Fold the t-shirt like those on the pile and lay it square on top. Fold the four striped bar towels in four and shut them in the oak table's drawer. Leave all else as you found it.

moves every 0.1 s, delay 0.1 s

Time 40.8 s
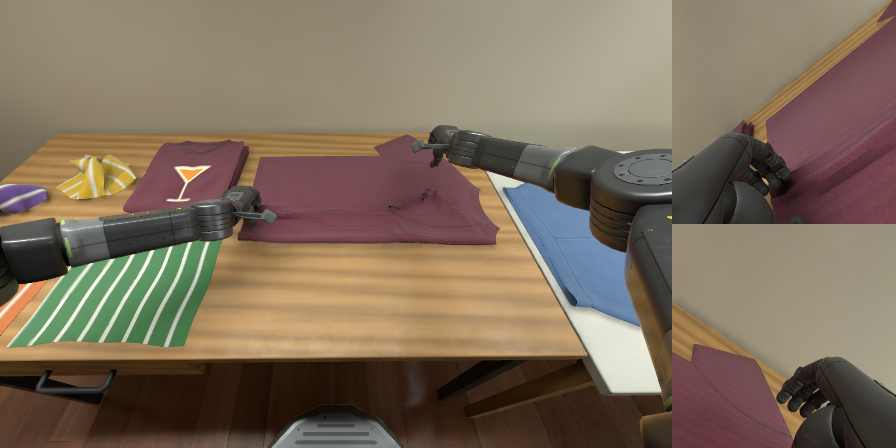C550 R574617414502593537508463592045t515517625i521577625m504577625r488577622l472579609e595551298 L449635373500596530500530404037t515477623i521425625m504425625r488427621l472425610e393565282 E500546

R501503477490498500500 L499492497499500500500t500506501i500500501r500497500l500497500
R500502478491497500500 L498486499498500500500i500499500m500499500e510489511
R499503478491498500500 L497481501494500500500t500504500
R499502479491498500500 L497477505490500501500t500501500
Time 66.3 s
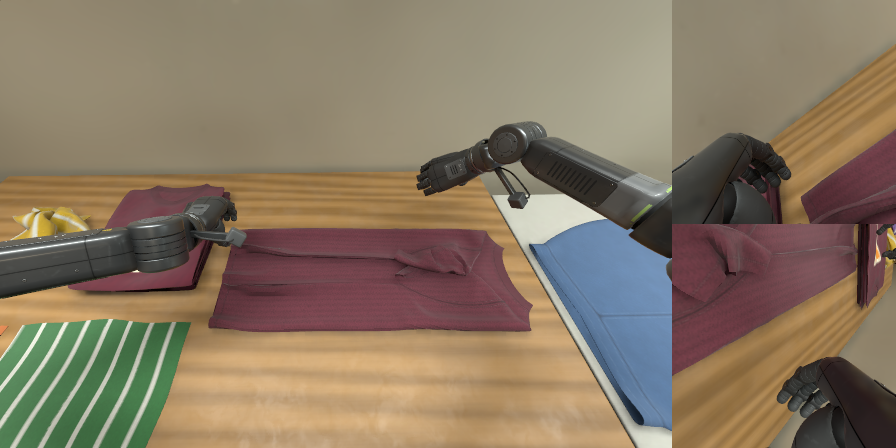C549 R572612380519579558405530491045t515516625i521577625m504577625r488577622l473579610e618559288 L443616349500595530501530405045t515484624i521423625m504423625r487422621l473421609e378556271 E500546

R503492479478513512500e500485502
R502489481480512511500e500486501
R501488482482510509500e500488500
R501487484484509508500e499489502
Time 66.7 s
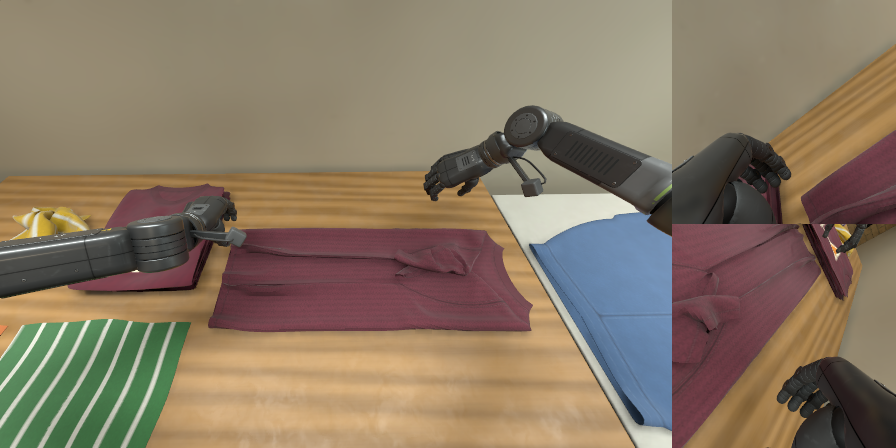C549 R573610371513595529401513502045t515516625i521577625m504577625r488577622l473579610e618553288 L443616349500595530501530405045t515484624i521423625m504423625r487422621l473421609e378556271 E500546

R501488486486508508500e500491500
R500487488488507507500e500492500
R500488490490506506500e500493500
R500490491491505505500e500494500
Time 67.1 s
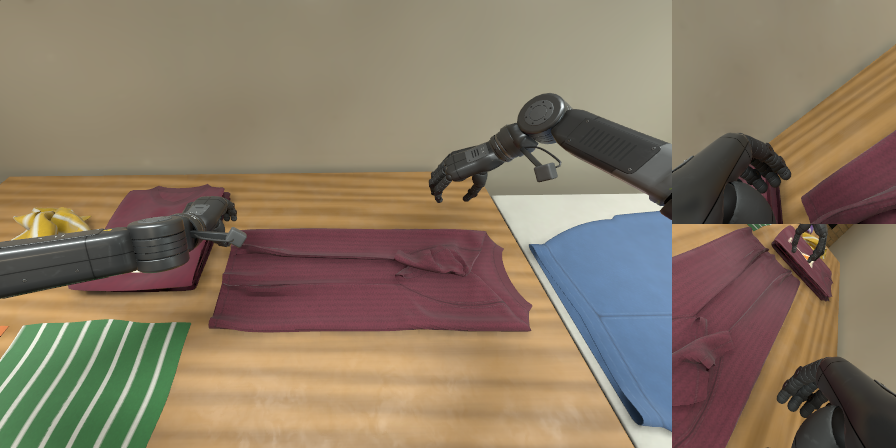C549 R573606365505599510401504511045t515516625i521577625m504577625r488577622l473579610e618550288 L443616349500595530501530405045t515484624i521423625m504423625r487422621l473421609e378556271 E500546

R500491493493504504500e500495500
R500493495495503503500
R500495496
hold
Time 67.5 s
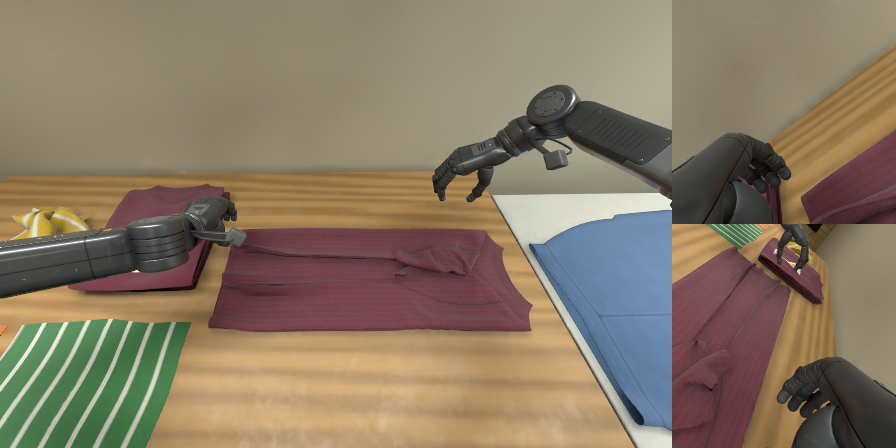C549 R572603362500600500401500516045t515516625i521577625m504577625r488577622l473579610e618548288 L443616349500595530501530405045t515484624i521423625m504423625r487422621l473421609e378556271 E500546

R500498499500500500500
hold
hold
R499499499
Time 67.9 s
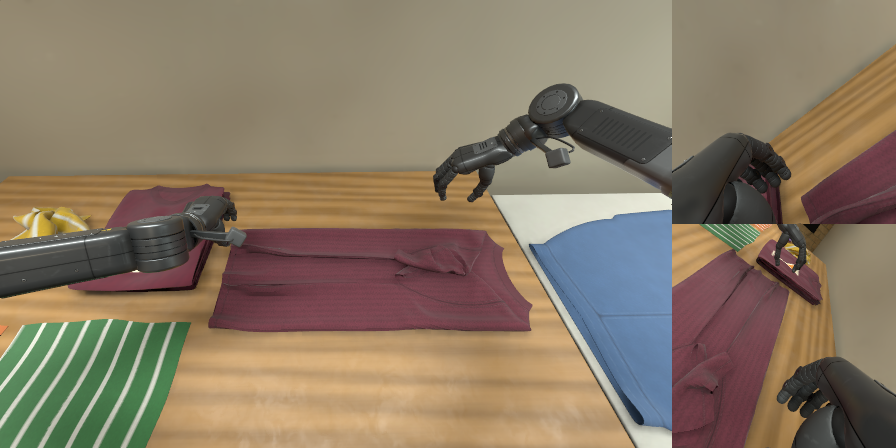C549 R572602362500600500401500516045t515516625i521577625m504577625r488577622l473579610e618548288 L443616349500595530501530405045t515484624i521423625m504423625r487422621l473421609e378556271 E500546

B500499500
B499490500
B498475500
B497460501
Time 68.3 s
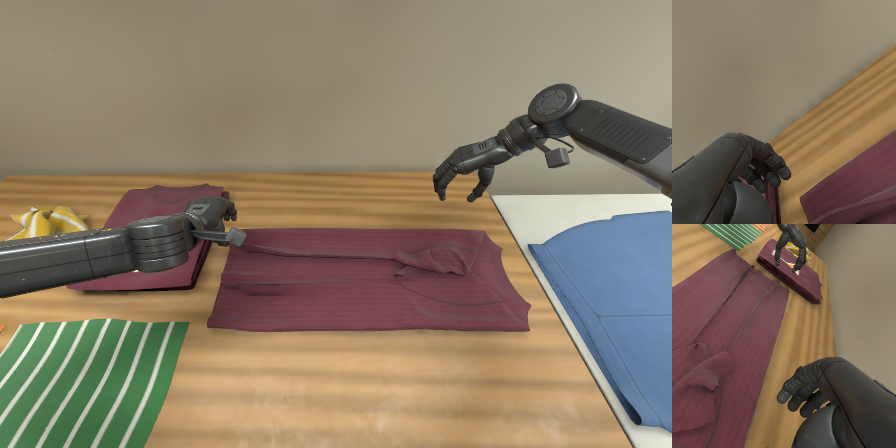C549 R573602362501600500401501516045t515516625i521577625m504577625r488577622l473579610e621548288 L444616349500595530501530405045t515484624i521423625m504423625r487422621l473421609e380556271 E500546

B496454501
B496456501
B497466500
B498482500
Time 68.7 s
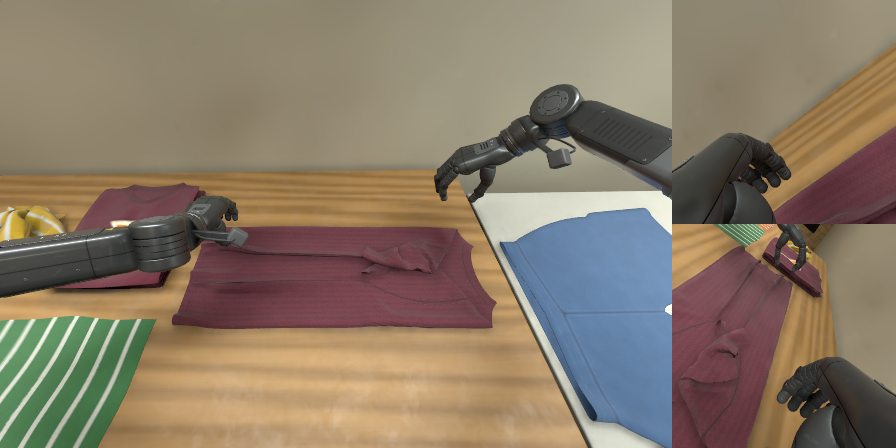C549 R571603362499600500401499516045t515516625i521577625m504577625r488577622l473579610e615548288 L442615349499595530500530405045t515484624i521423625m504423625r487422621l473421609e375556271 E500546

hold
hold
hold
hold
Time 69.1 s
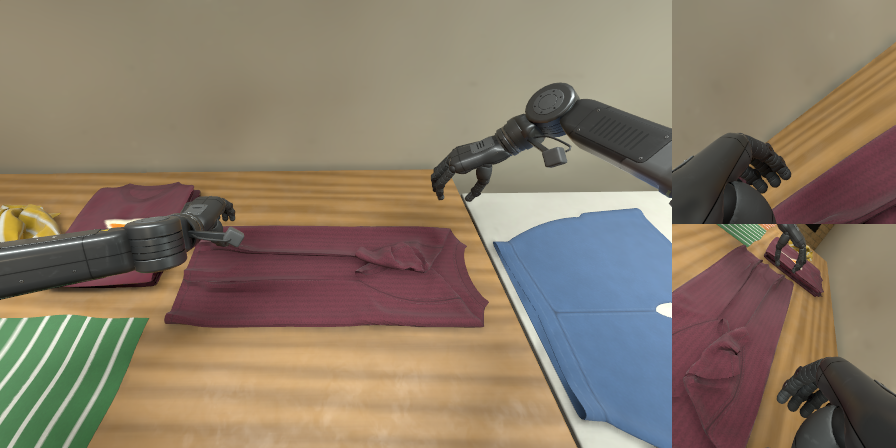C549 R572602362500600500401500516045t515516625i521577625m504577625r488577622l473579610e619548288 L443616349500595530501530405045t515484624i521423625m504423625r487422621l473421609e379556271 E500546

hold
hold
hold
hold
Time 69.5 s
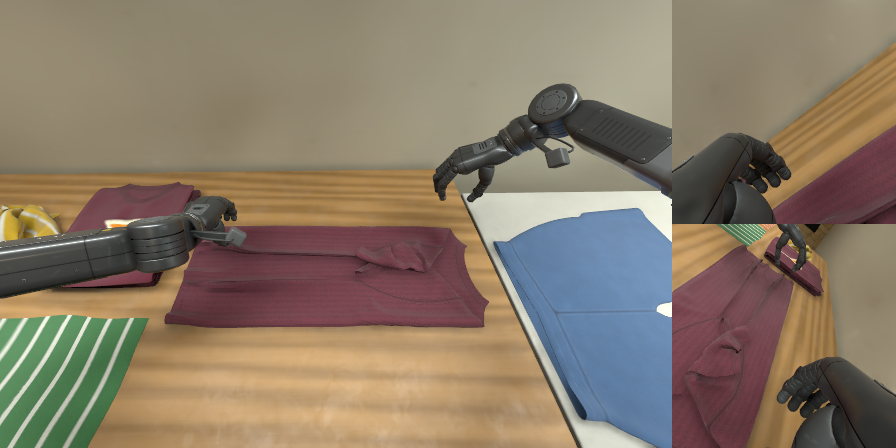C549 R572602362500600500401500516045t515516625i521577625m504577625r488577622l473579610e618548288 L443616349500595530501530405045t515484624i521423625m504423625r487422621l473421609e377556271 E500546

R499499499 L507497495499504500500
R500501499 L517495491499508500500
R501502499 L528492487498513500500
R501503499 L534491484497516500500
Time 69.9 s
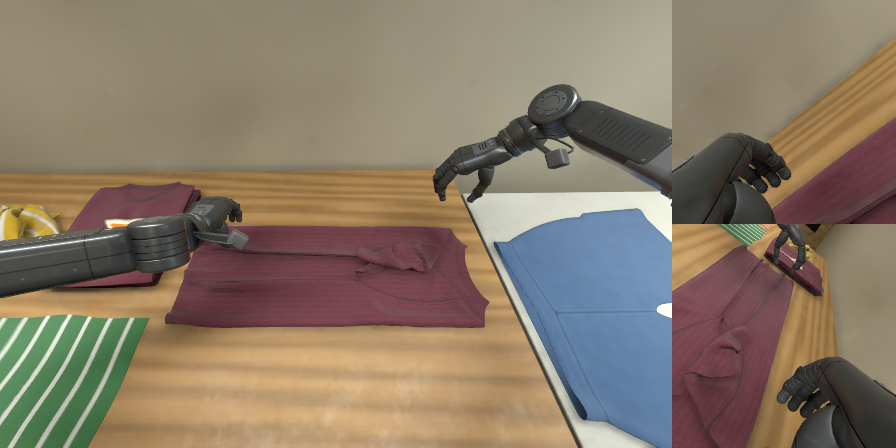C549 R572603362500600500401500516045t515516625i521577625m504577625r488577622l473579610e618549288 L449614346502596528492528405045t515484624i521423625m504423625r487422621l473421609e378556272 E500546

R500504498 L538491483497518500500
R500504498 L539493483497518501500e508492514
R500504498500499500500 L540493483497518501500e512490518
R500504499 L541494483497517501500
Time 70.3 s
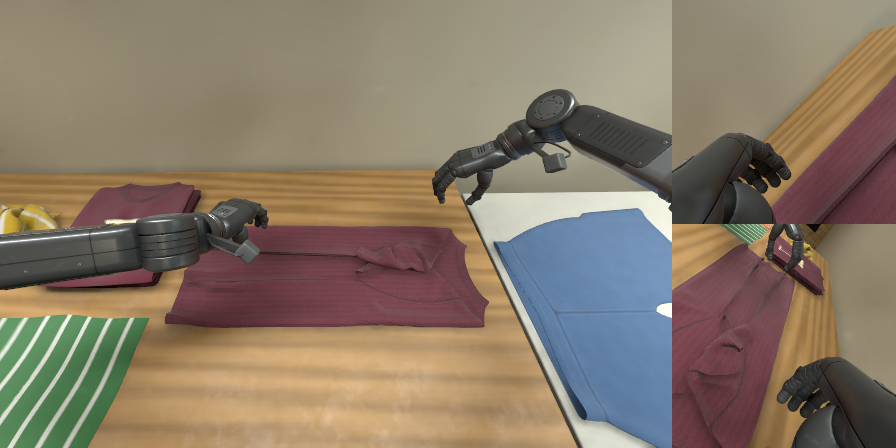C549 R573605362500600500401500516045t515516625i521577625m504577625r488577622l473579610e618550288 L465611339508597523468524409045t515484624i521423625m504423625r487422621l473421609e381553277 E500546

R500505499 L541495483496517501500
R499504499 L542496484497517501500
R500504499 L541496485497517501500
R499505499 L543497484497517501500e524493525
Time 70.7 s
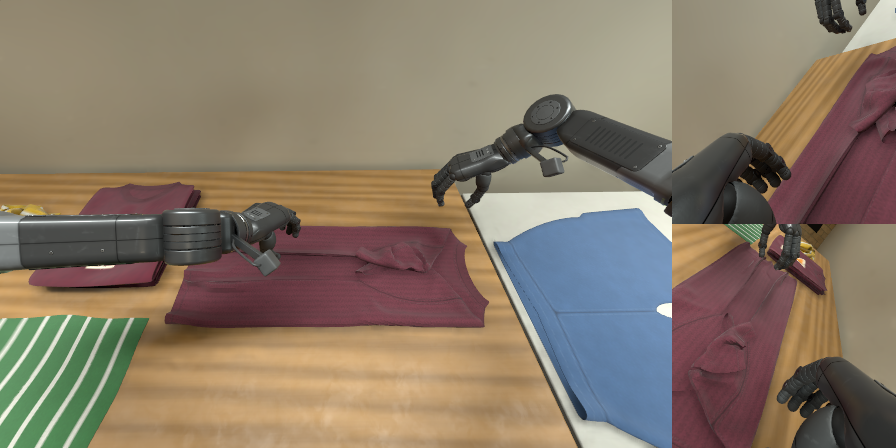C549 R572607361500600500401500516045t515516625i521577625m504577625r488577622l473579610e618551288 L482610333511598516447519418045t515484624i521423625m504423625r487422621l473421609e388551286 E500546

R500505499500499500500 L543497485497516502500e529490527
R500505498 L544498485498516502500e532491527
R500505498 L545499485498516502500e533493526
R500505498 L546500485498516502500e536494525
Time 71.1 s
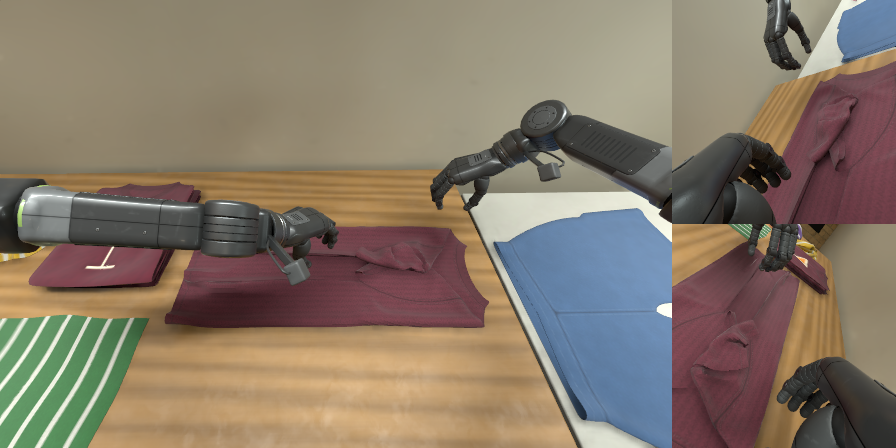C549 R572610361500600500401500515045t515516625i521577625m504577625r488577622l473579610e618552288 L500610327510599510429515431045t515484624i521423625m504423625r487422621l473421609e400547296 E500546

R499505499 L548501485498516502500e542493525
R499504499500499500500 L550501485498516502500e546493524
R499505498 L553503484498516502500e549494522
R500504499500499501500 L553503484499515502500e552496519
